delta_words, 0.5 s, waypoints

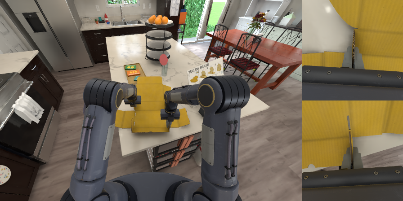R 113 630 384, 0 98 -20, 100 0 1, 3. L -125 634 560, 0 95 31, 100 0 1, 3. Base. Head 0 46. Camera 683, 0 72 70, 100 0 0

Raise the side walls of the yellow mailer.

R left 1 down 2 away 25 tipnear 27 cw 1 close 2 L right 1 down 1 near 23 tipaway 24 cw 1 close 3 B500500500 E500500
